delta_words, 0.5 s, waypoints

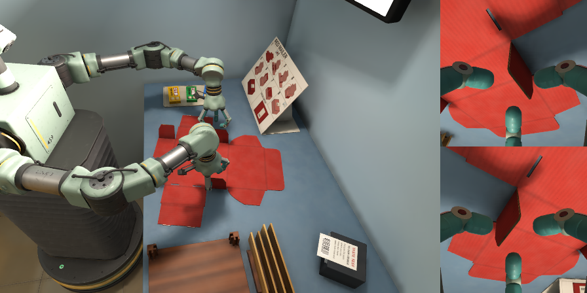R 8 776 564, 11 98 17, 4 -18 98, 44, tips 0 -31 133, 26 15 132, -26 15 132. L 23 775 827, 8 98 -19, 7 18 98, 44, tips 0 31 133, 26 -15 132, -26 -15 132. Base. Camera 870, 4 74 67, 100 -5 0

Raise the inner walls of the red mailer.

R left 73 down 18 near 96 tipnear 2 tipleft 3t500500500i500500500m500500500 L left 63 down 19 away 103 tipaway 2 tipleft 3 open 1t500500500i500500500m500500500 B500500500
